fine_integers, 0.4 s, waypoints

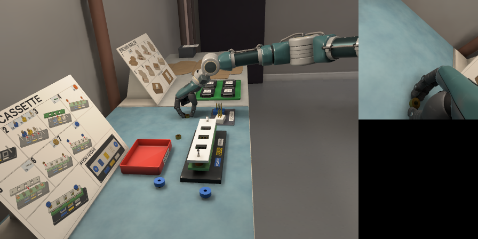R 691 -452 865, 0 0 -100, 100 -7 0, 17, tips 15 29 124, 23 60 125, 6 62 125, -10 43 56, -22 42 51. Base. Camera 542 588 1325, 16 -90 -42, -99 -13 -9
69139,-45235,86471,23012,21377,-88,1735,1518,2853,12433,2339,6015,12535,605,6160,12548,-1000,4305,5602,-2179,4189,5094,0,0,0

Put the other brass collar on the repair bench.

69108,-45249,87240,23010,21380,-88,3354,1516,2239,12438,2345,7223,12527,605,6860,12548,-991,4035,6406,-2098,3801,5628,-1,0,4
